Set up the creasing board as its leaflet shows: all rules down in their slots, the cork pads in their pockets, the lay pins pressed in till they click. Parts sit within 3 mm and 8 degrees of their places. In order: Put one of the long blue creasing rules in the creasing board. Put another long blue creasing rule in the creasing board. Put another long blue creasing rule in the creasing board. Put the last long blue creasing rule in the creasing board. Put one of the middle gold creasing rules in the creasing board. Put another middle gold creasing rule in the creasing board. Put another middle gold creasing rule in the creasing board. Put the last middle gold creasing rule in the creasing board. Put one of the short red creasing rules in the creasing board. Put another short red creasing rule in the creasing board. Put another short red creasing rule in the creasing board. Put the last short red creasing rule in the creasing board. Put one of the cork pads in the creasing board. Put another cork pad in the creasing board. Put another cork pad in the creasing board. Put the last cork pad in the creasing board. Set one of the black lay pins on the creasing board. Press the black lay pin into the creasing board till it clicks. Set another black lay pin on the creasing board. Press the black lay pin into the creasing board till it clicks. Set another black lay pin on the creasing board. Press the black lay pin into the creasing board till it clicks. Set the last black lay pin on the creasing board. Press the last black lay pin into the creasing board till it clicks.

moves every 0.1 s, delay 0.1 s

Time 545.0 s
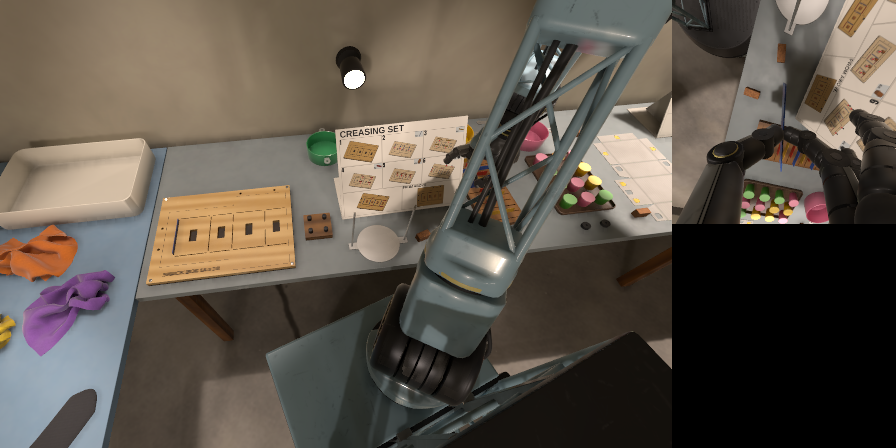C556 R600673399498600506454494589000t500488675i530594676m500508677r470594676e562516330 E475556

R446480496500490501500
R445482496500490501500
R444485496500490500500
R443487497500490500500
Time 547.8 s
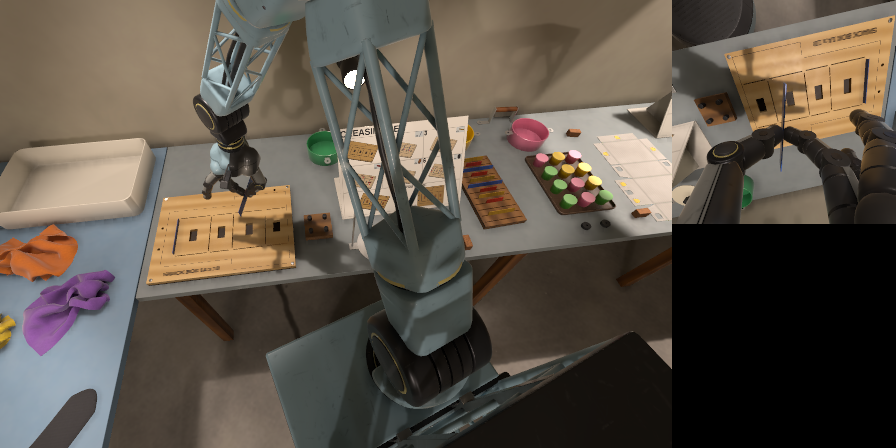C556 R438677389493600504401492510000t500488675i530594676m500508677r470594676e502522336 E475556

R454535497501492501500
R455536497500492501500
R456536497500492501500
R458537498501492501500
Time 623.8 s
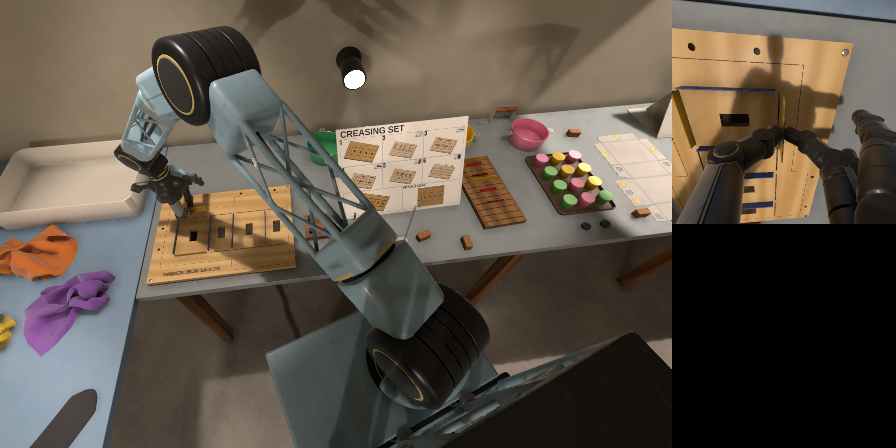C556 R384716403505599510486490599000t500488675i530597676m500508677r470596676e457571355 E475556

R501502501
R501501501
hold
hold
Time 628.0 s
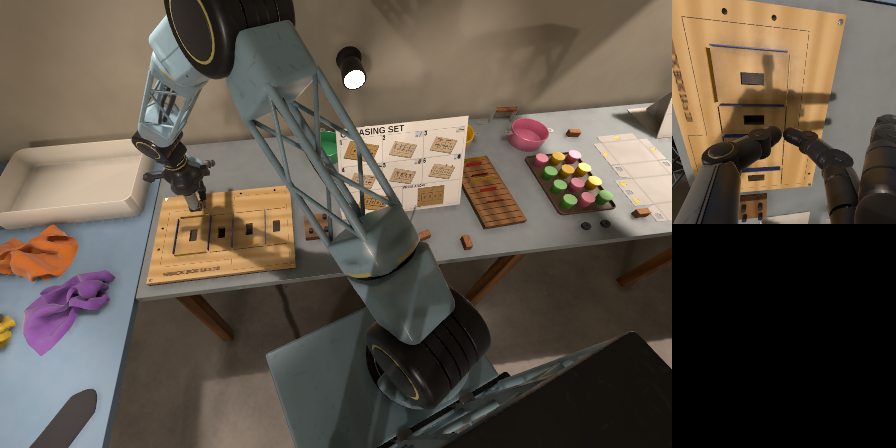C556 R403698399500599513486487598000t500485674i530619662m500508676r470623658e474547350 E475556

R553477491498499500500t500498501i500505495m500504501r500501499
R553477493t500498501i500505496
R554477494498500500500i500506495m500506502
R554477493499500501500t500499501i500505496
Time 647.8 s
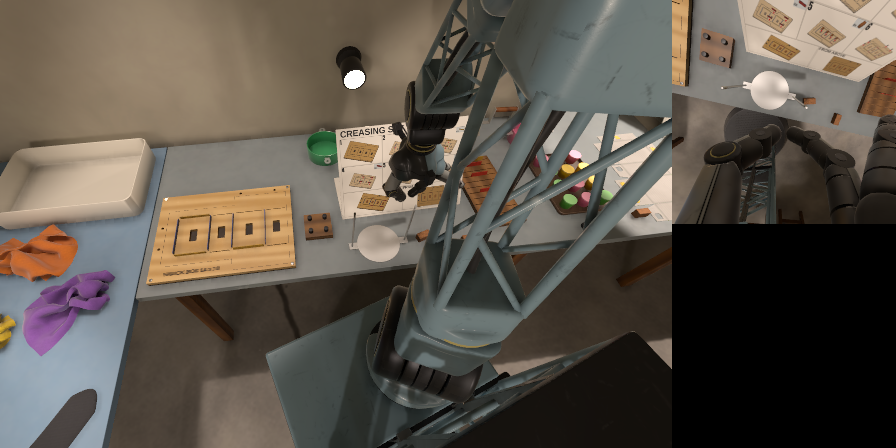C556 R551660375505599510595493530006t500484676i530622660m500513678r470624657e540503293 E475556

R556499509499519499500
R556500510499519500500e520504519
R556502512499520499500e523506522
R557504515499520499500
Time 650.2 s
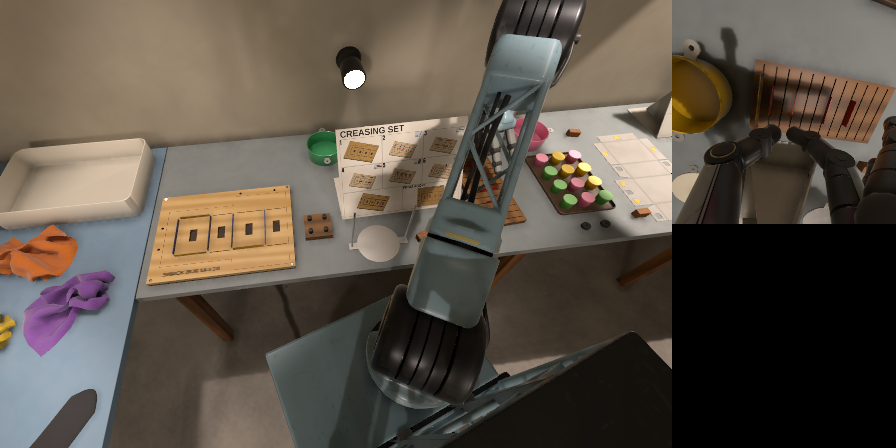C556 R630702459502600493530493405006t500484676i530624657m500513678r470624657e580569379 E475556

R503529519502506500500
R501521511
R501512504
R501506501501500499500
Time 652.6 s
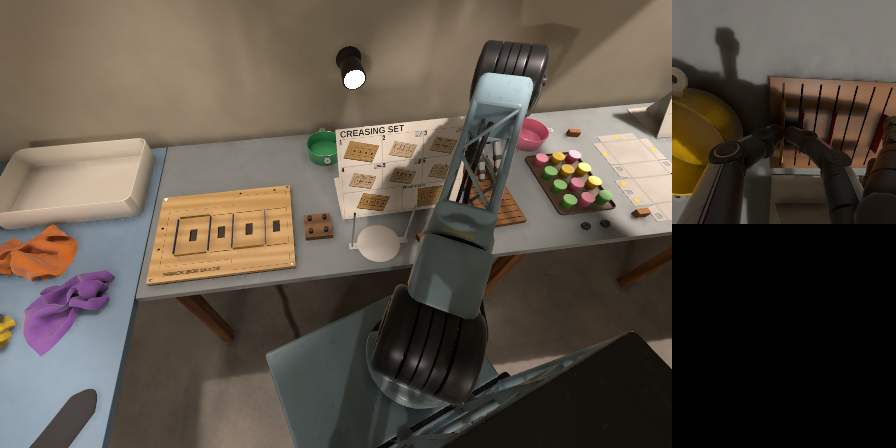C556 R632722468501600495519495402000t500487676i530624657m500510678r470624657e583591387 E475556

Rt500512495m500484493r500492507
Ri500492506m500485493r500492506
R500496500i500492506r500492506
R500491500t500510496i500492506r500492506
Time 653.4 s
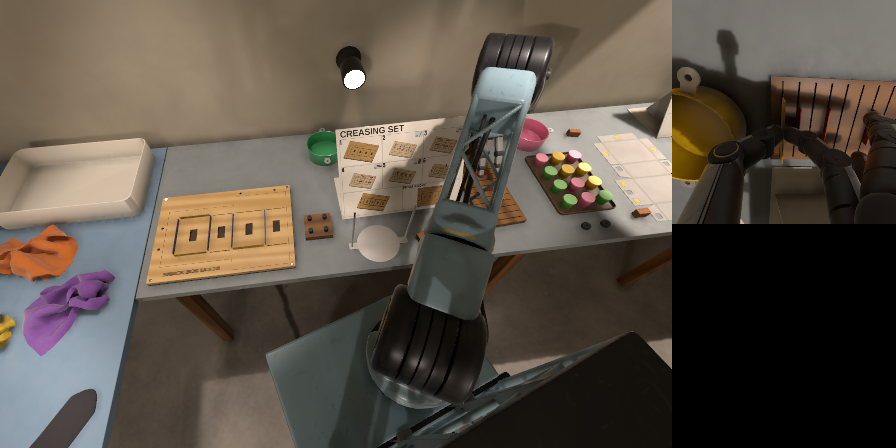C556 R632716468501600495519495402000t500488675i530607670m500508677r470607670e582587386 E475556

Ri500492505r500492504
Ri500493503r500495502
hold
Ri500497501r500496501
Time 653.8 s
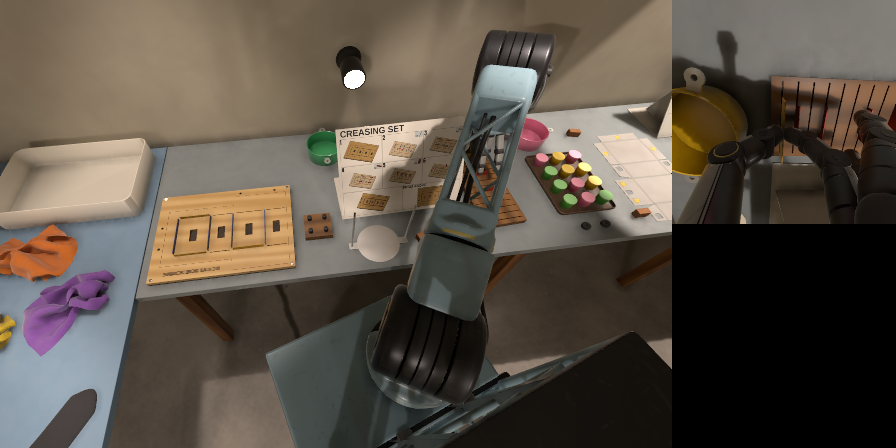C556 R632715468501600495519495402000t500488675i530597675m500508677r470599675e582585386 E475556

Ri500498501r500496502
hold
hold
R502488494500499500500
R503475488500498500500
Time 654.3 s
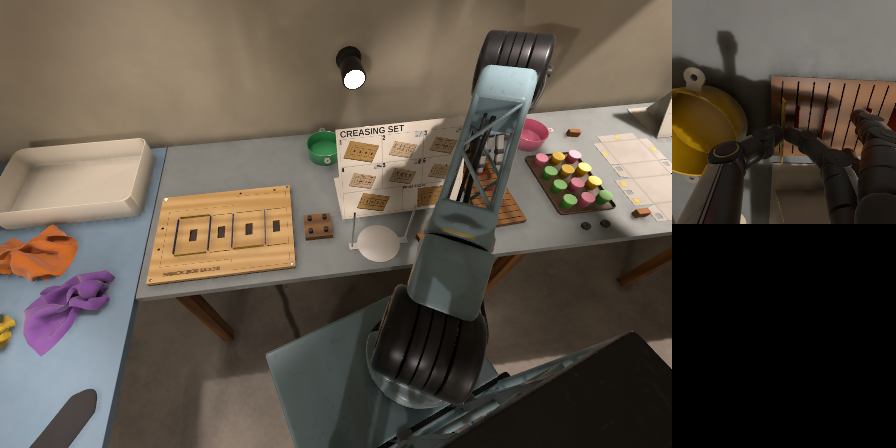C556 R632715468501600495519495402000t500488675i530595676m500508677r470595676e582585386 E475556

R504463478500493500500
R503459470499489500500
R504459463499486500500e502450471
R505460457499485500500
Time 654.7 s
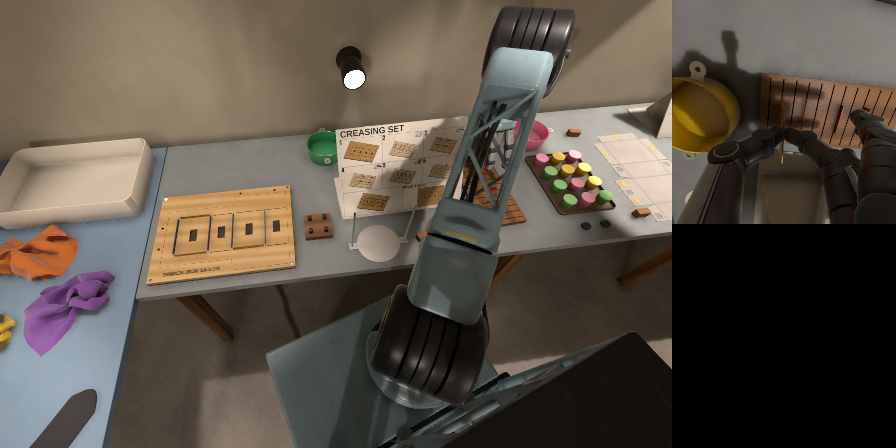C556 R634702460502600495528495404000t500488675i530595676m500508677r470595676e581571380 E475556

R506462454499485501500
R506463454499484501500
R505464454498483500500
R504463453498483500500
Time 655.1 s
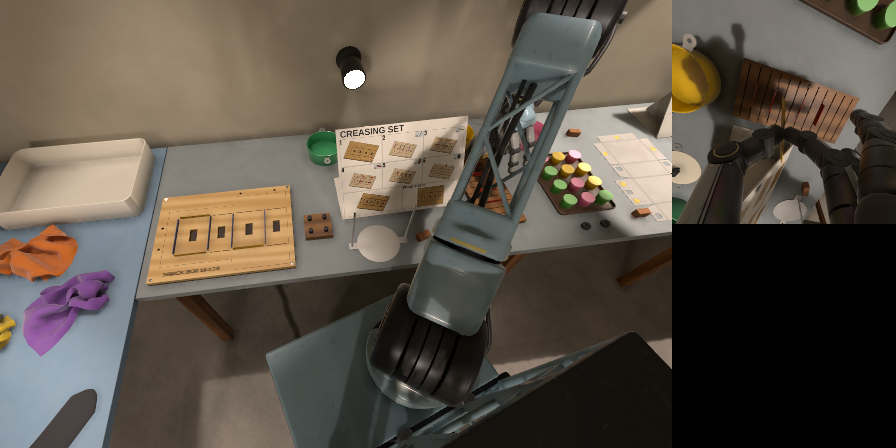C556 R636687443503600496548495412000t500488675i530595676m500508677r470595676e582551366 E475556

R497464453499483500500e497460459
R491466453499483501500
R480469456498482501500
R470472460498482500500
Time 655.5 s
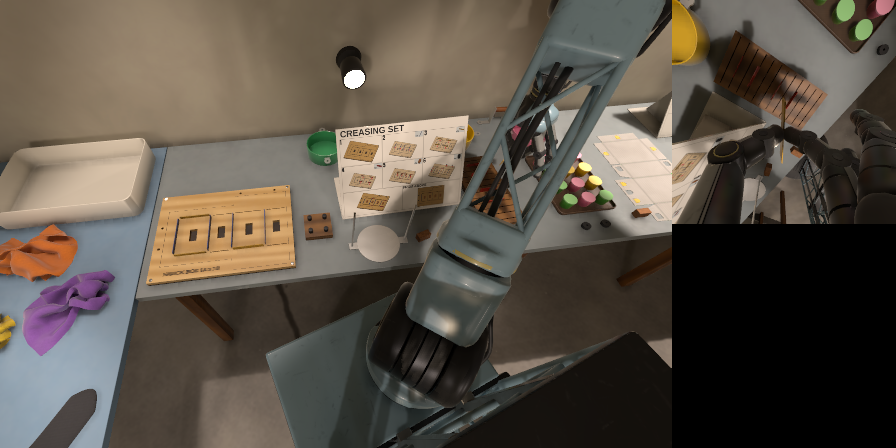C556 R635672423504600496568494426000t500488675i530595676m500508677r470595676e580534349 E475556

R460477465498482500500
R454481469499481501500
R449486476498481501500e477476470
R446490481498481500500e477480474
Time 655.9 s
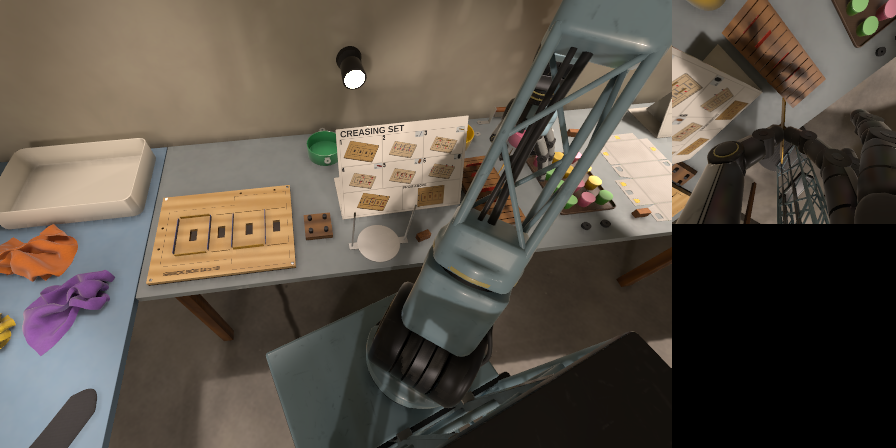C556 R621662409505600496584494447000t500488675i530595676m500508677r470595676e571520334 E475556

R443493485498481500500
R442496487499480501500
R442498490499480501500
R442499491499481500500
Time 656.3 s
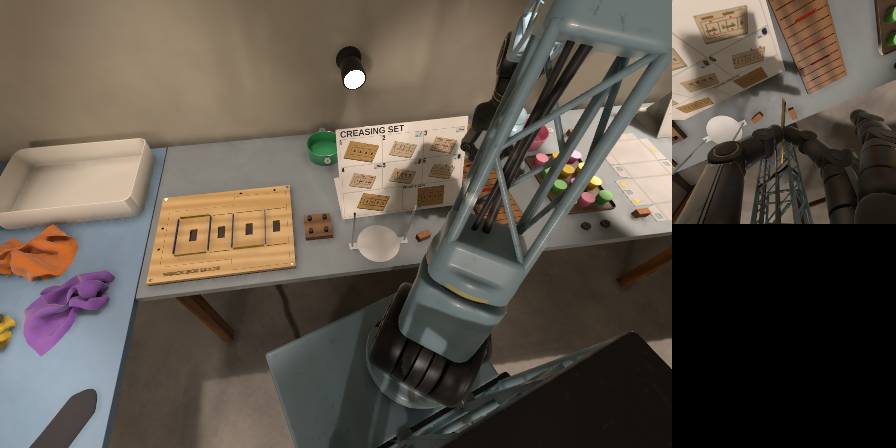C556 R598659401507600497596493472000t500488675i530595676m500508677r470595676e561513324 E475556

R442500492499481500500
R442500492499480500500
R443500492499480501500
R443500493499480501500e487495490
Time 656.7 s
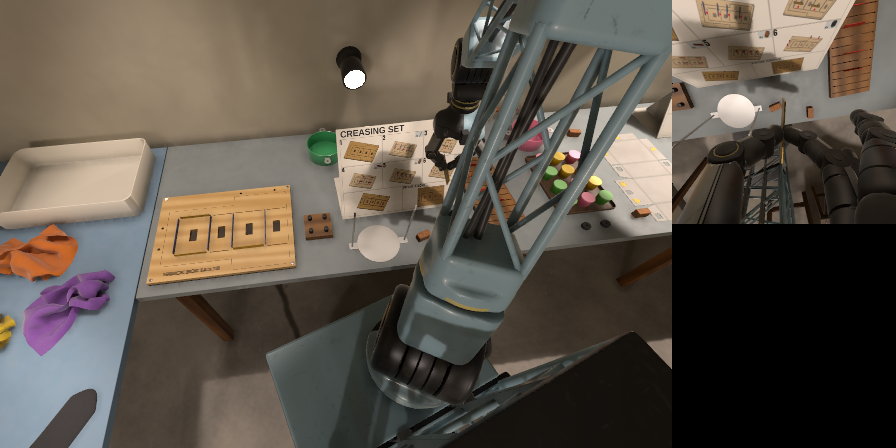C556 R574659398508600498600492500000t500488675i530595676m500508677r470595676e552509318 E475556

R443501494499481500500e489496493
R444503494499481500500
R443505496500481501500
R442506496500480501500
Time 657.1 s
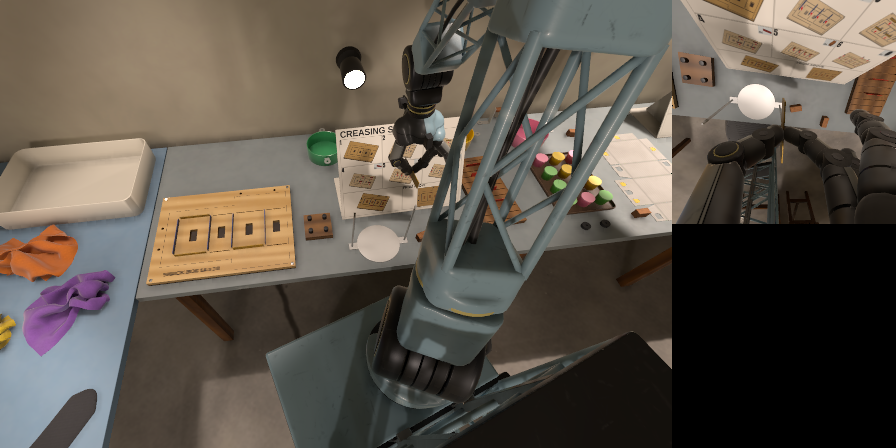C556 R551660395509600499596491528000t500488675i530595676m500508677r470595676e546508315 E475556

R443507497499480500500
R443510499499480500500
R443512501500481500500
R443513502500481501500
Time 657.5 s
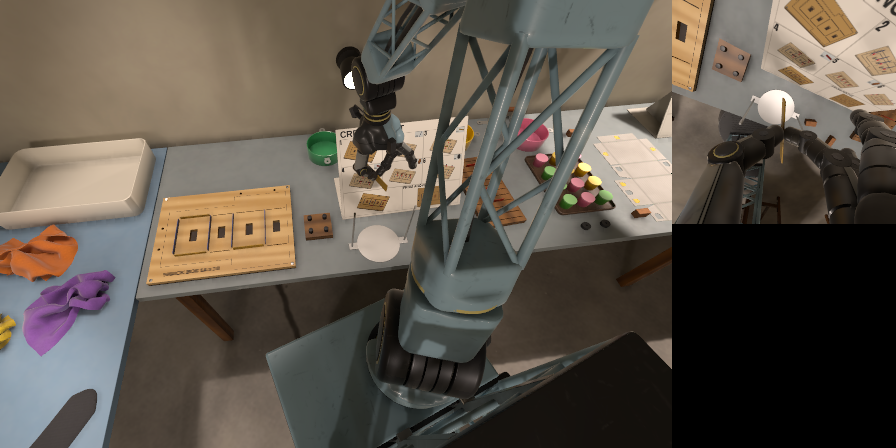C556 R527663394510600501584491554000t500488675i530595676m500508677r470595676e540508318 E475556

R443514502500481501500e489510524
R444517504500481500500e488512527
R445519505500481500500
R445520506500481500500
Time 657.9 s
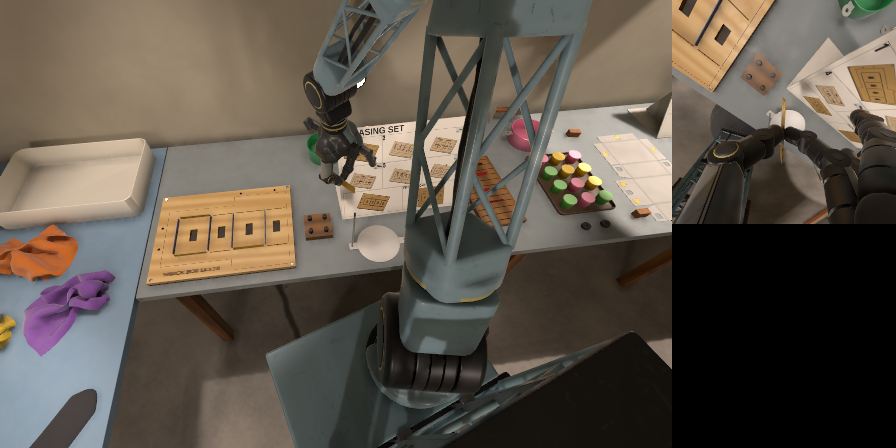C556 R504669395510599503566491574000t500488675i530595676m500508677r470595676e535512327 E475556

R446521508500481500500
R448523509500482501500
R448525510500482501500
R449526511501482501500e476524533
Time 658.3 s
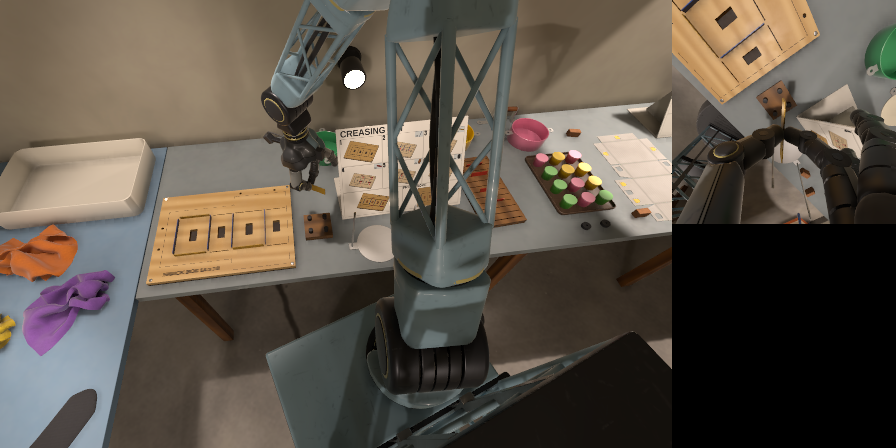C556 R482678398509599505544492589000t500488675i530595676m500508677r470595676e526519340 E475556

R449526512501483500500e474526532
R449526512501484500500e473528530
R449526512501484500500
R450527512501484501500
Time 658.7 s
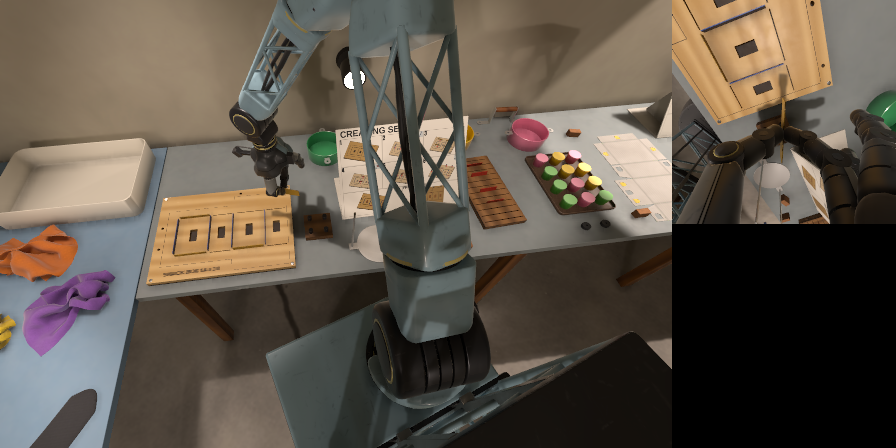C556 R461689402508599507521491597000t500488675i530595676m500508677r470595676e515531354 E475556

R452528512501484501500
R454530512501485500500
R458533511501486500500
R465534509501488501500e476534520
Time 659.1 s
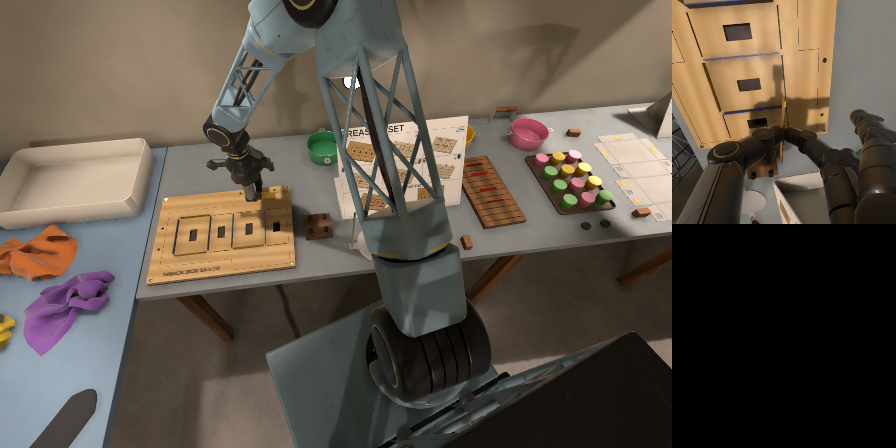C556 R441701407506599509498491600000t500488675i530595676m500508677r470595676e502544364 E475556

R477530506501492501500e482527515
R488524504e486520509
R494516501501499501500e490511504
R498510500e495506502
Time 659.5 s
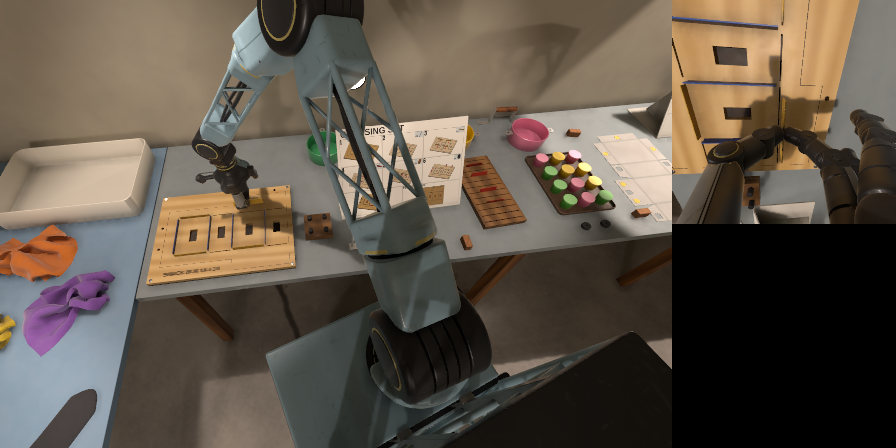C556 R430713410505599510486491599000t500488675i530595676m500508677r470595676e494556370 E475556

R500505501
R502503501
R501501501
hold
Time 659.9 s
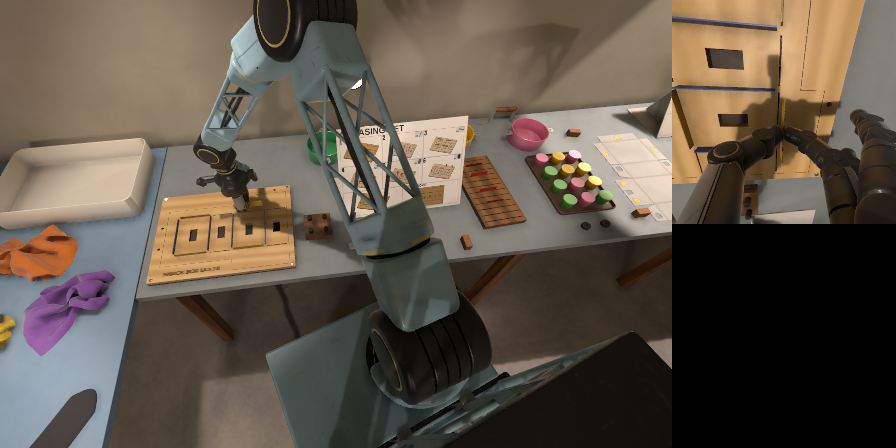C556 R429716410505599510486491599000t500488675i530595676m500508677r470595676e492558371 E475556

R500500500
hold
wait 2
R500504496502500500500
R500508493504500500500
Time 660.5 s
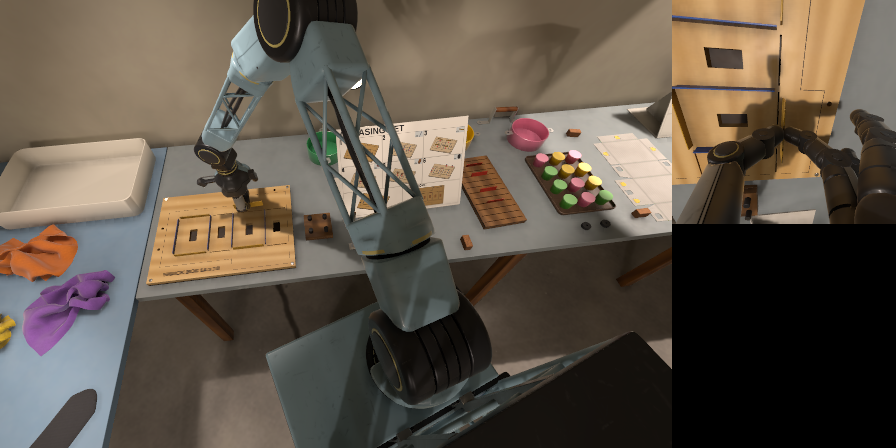C556 R429717410504599510486490599000t500488675i530595676m500508677r470595676e492558371 E475556

R499509494
R499506498
R501505500
R500504500
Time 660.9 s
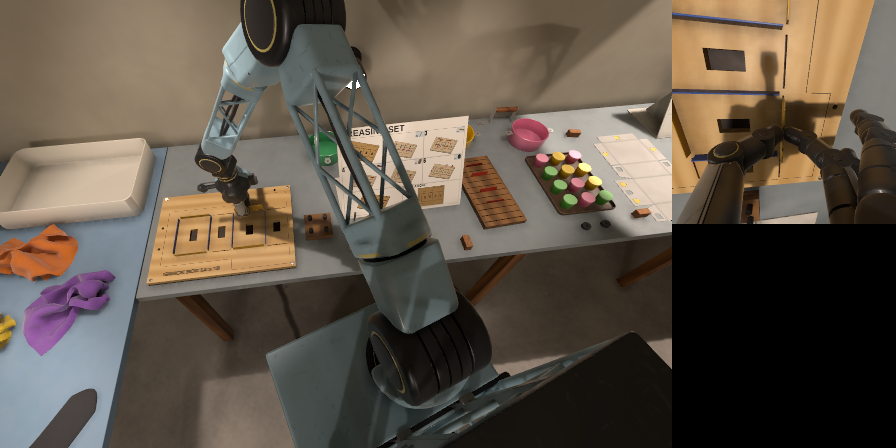C556 R429720408505599514486487598000t500488675i530595676m500508677r470595676e488558369 E475556

R499503499
R498503499
R499504500500500502500
R500504500500499503500
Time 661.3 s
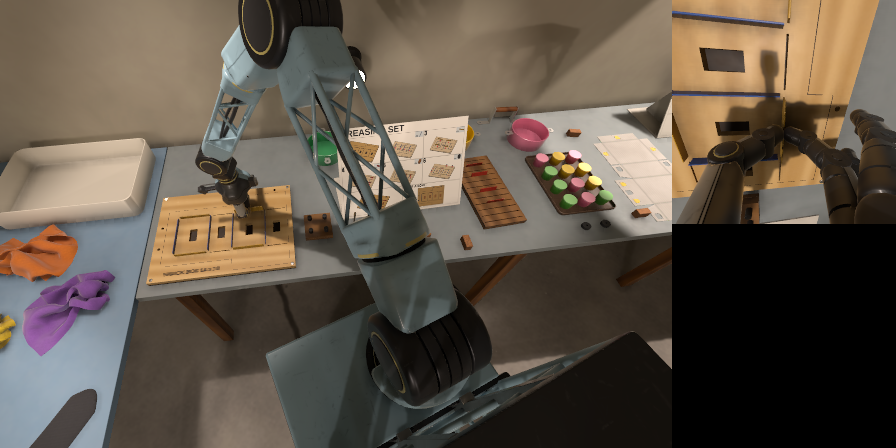C556 R429721408504599514486487598000t500488675i530595676m500508677r470595676e487559369 E475556

R501503500
R501501500500500501500
hold
hold
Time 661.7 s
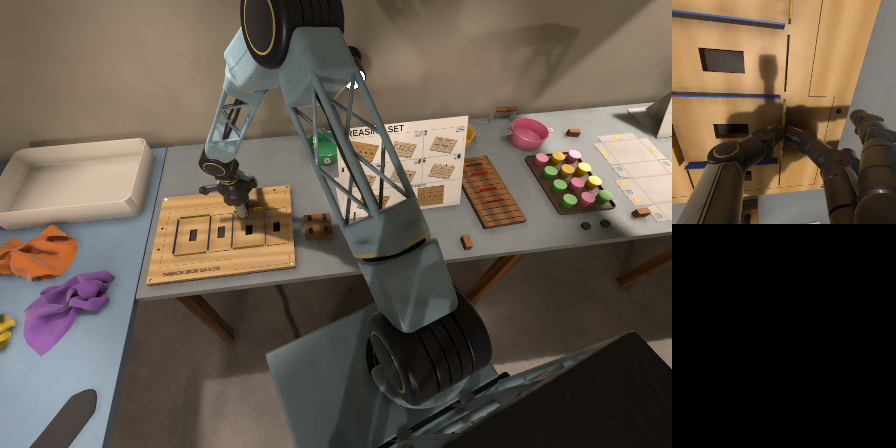C556 R429722408502599514485487598000t500488675i530595676m500508677r470595676e488559370 E475556

hold
R501500500
R501501501
hold
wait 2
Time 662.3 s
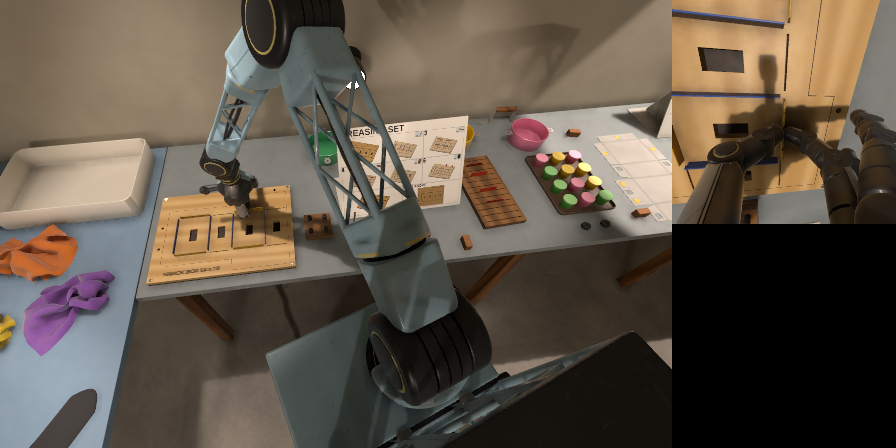C556 R429722408501599514486487598000t500488675i530595676m500508677r470595676e488559370 E475556

Rt500507497m500489495
Rt500502499m500496498
Rt500499500m500501500
hold
Rt500499500
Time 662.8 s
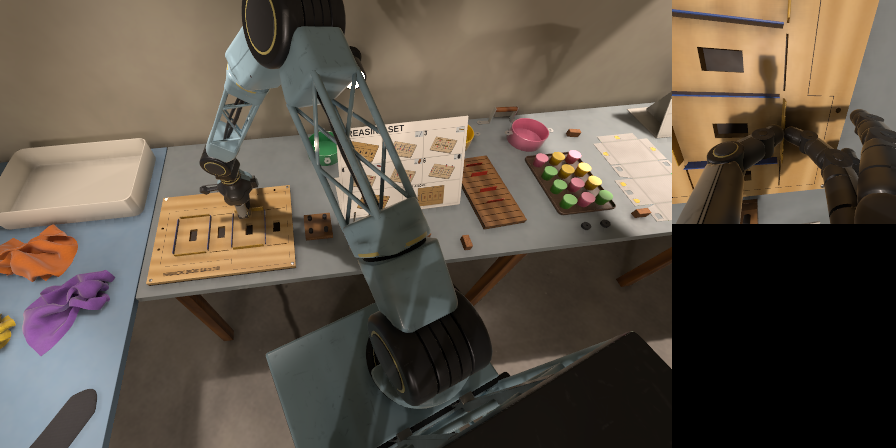C556 R429722409501599514486487598000t500488675i530595676m500510677r470595676e488559370 E475556

Rt500498500m500500499
Rt500496500m500502499
Rt500493500i500510495m500505500r500510495
Rt500491501i500519490m500506501r500517491
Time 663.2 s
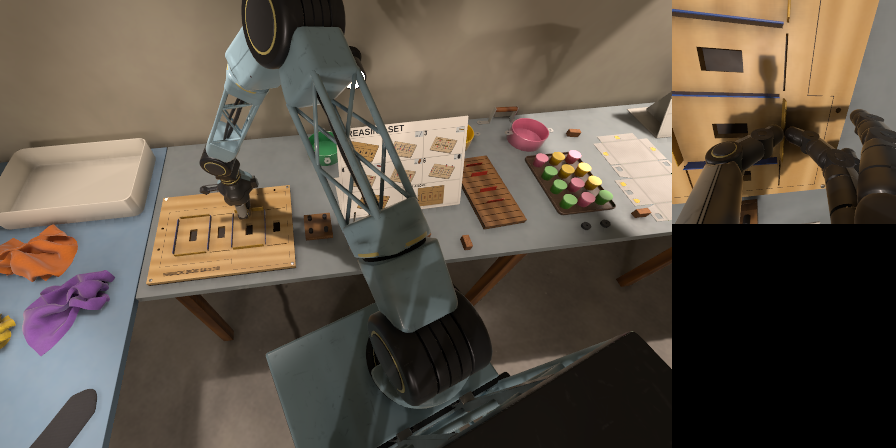C556 R429722409501599514486487598001t500487675i530595676m500511676r470595676e488559370 E475556

Rt500491501i500520489r500517490
R500499500t500492502i500516489r500516489
R500495499t500493502i500511491r500514490
R500489499t500497501i500510491m500500501r500513490
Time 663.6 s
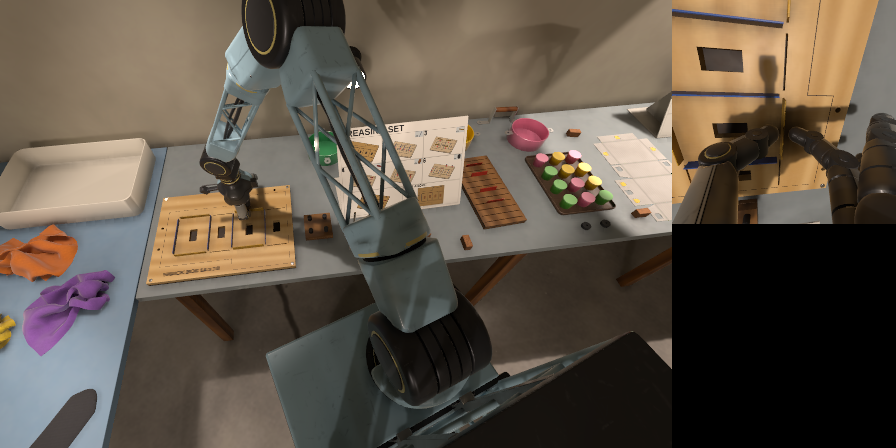C556 R429722409502599514486487598013t500480675i530615665m500517678r470614665e488559370 E475556

R504480498t500504500i500509492m500497500
R509472497e520480494
R518464493499500500500t500505500m500497500e528472491
R527460489t500502499m500497499e532466485
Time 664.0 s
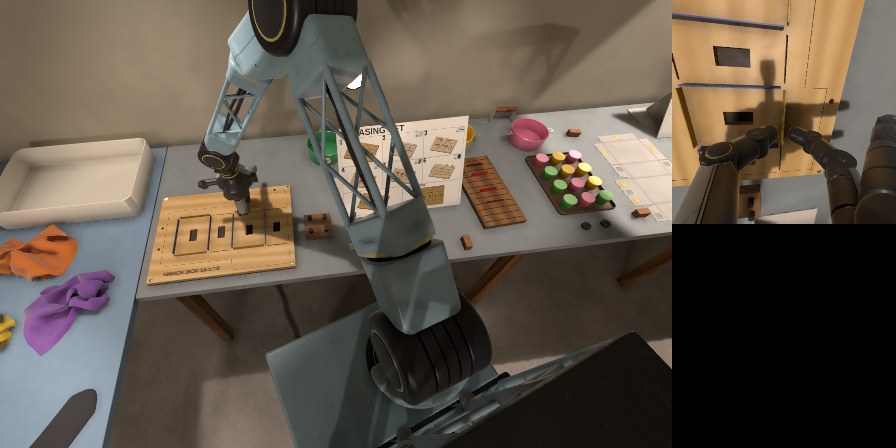C556 R431713407501599514486486598010t500481676i530620661m500515678r470625657e492553368 E475556

R535460485t500506498i500502499m500490497r500497502
R541465482499499500500t500501500i500504496m500499500r500499500
R545469482t500504499i500502498m500495498r500499501
R548473481t500500501i500503497m500505502r500502498
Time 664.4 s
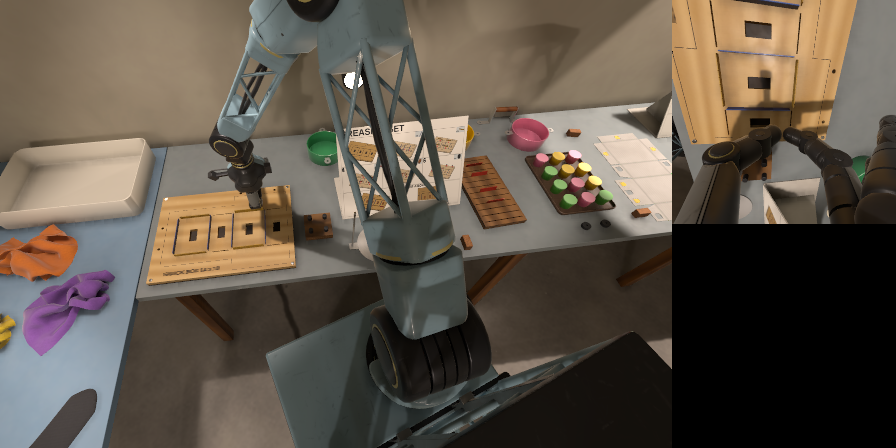C556 R446698401501599514485487598001t500484675i530622659m500509677r470623658e505538359 E475556

R549475479t500500501
R549475479498500500500e538473475
R549475480e540475473
R550476481r500503497e538476470
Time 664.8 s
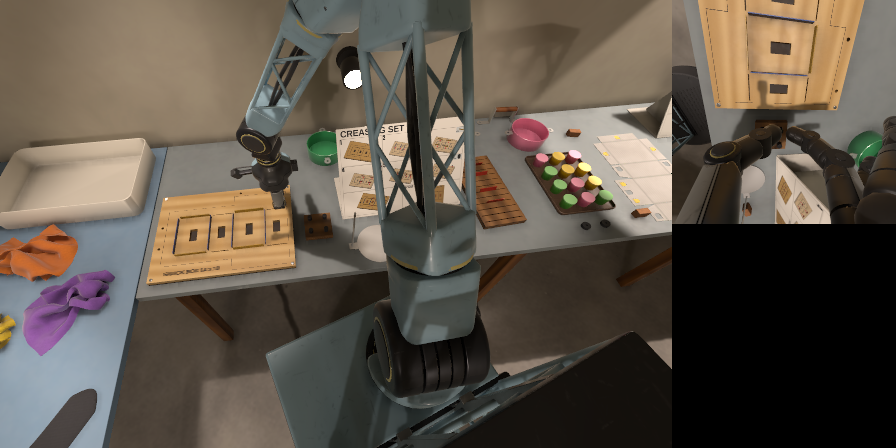C556 R466687393500599513485487598005t500484676i530624657m500513678r470620661e519525348 E475556

R548477480r500503497
R547477480498500499500r500503497
R549478482r500506495e522479458
R551478484e513479452
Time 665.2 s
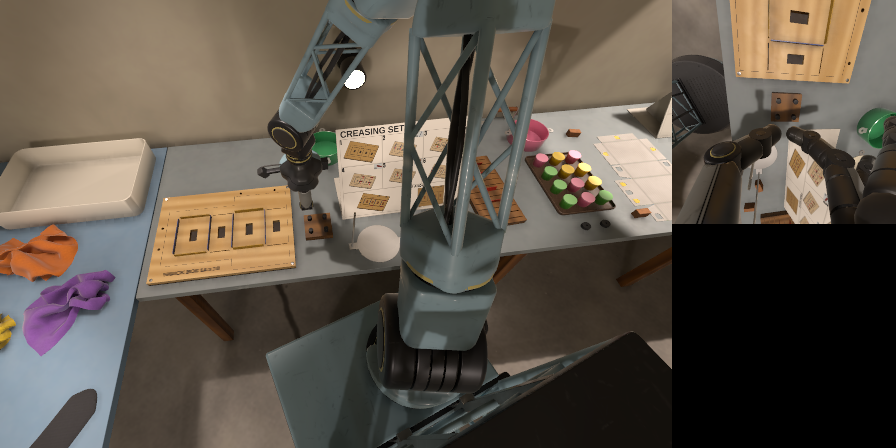C556 R485677385500599512485488598005t500484676i530625657m500513678r470618663e533515334 E475556

R553479485e507480450
R553480486498499500500e503483452
R554483489e501487456
R554484490
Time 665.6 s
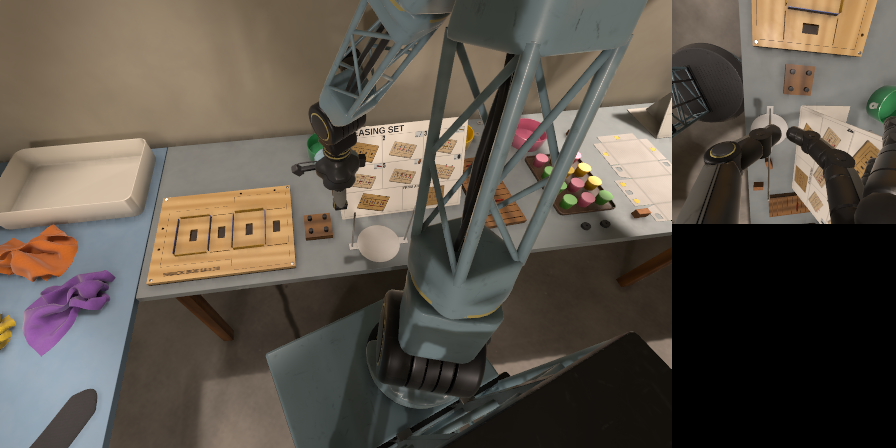C556 R507669379500599511484489598005t500484676i530625657m500513678r470624657e537507313 E475556

R556485492499500499500
R558486494
R557488496499500499500
R556490497
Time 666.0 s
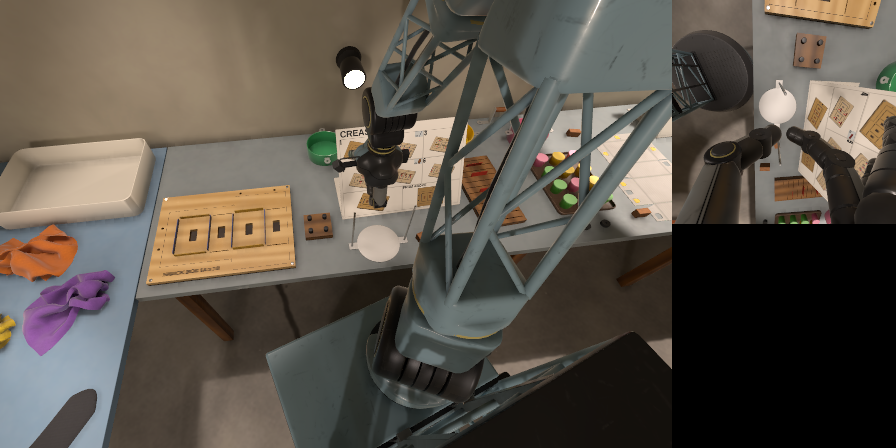C556 R530663376499599510484490598005t500484676i530625657m500513678r470624657e539504299 E475556

R557492499498500499500
R559494501
R559496503
R558497505499499499500
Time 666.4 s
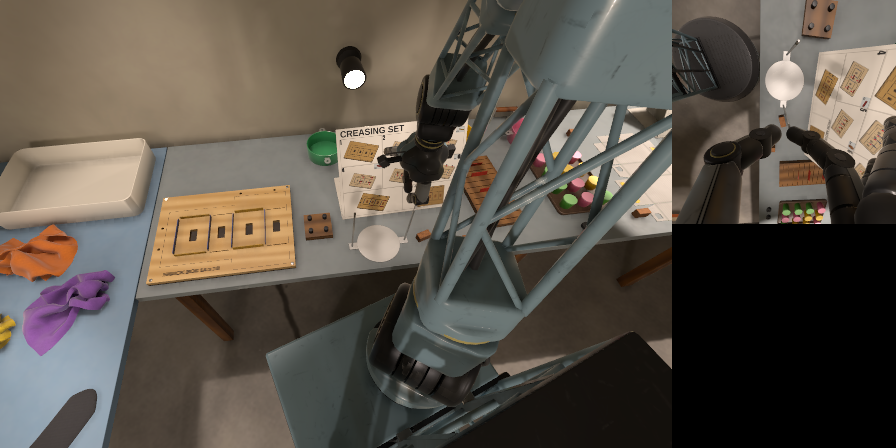C556 R553660376499600508484492598005t500484676i530625657m500513678r470624657e542503295 E475556

R558498506
R558500509
R558502509
R557503510499500499500
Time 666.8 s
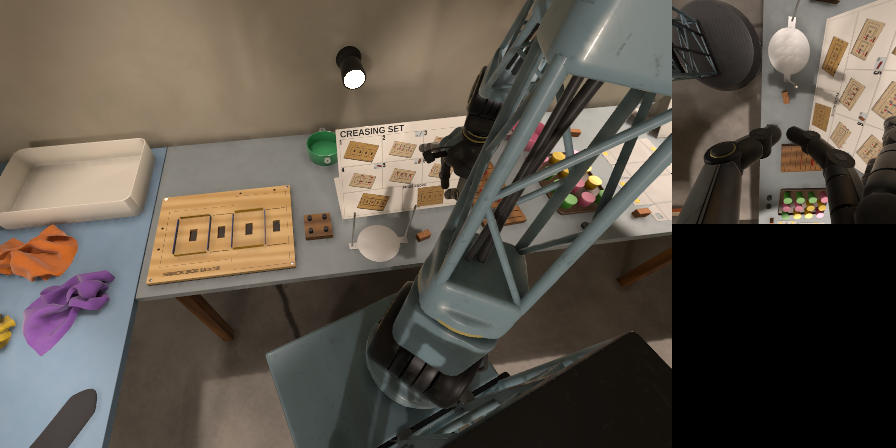C556 R577659378499600508483492598005t500484676i530625657m500513678r470624657e549504299 E475556

R556505513
R555508516e533511523
R554511518e536514524
R553514521500500499500
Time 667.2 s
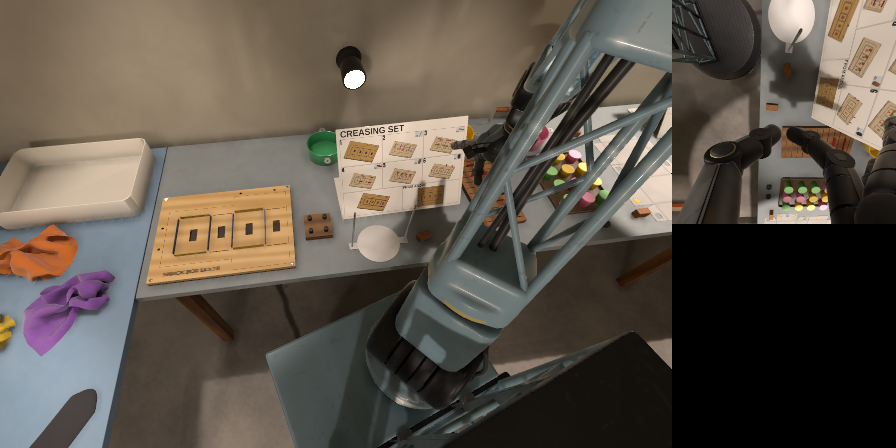C556 R600662384499600506482493598005t500484676i530625657m500513678r470624657e561508308 E475556

R549518524
R545522528499500499500
R540526531
R534530535500499499500
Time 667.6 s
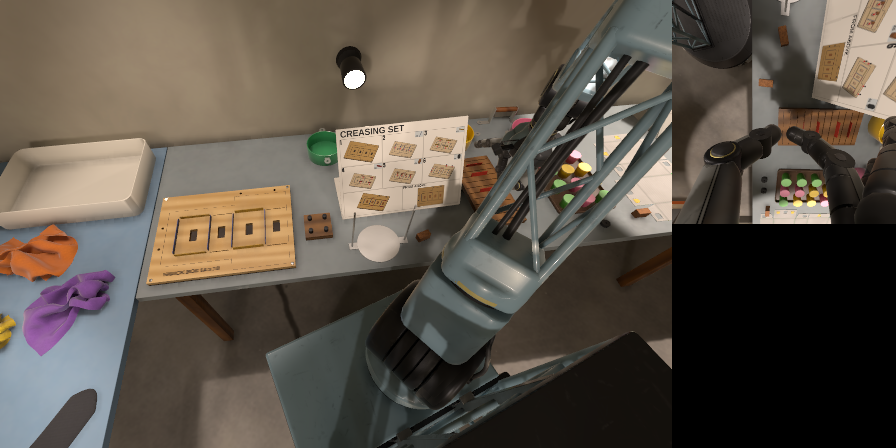C556 R620670394499600505482495598005t500484676i530625657m500513678r470624657e576516320 E475556

R527534537
R521536539
R517538541
R515539541500500499500
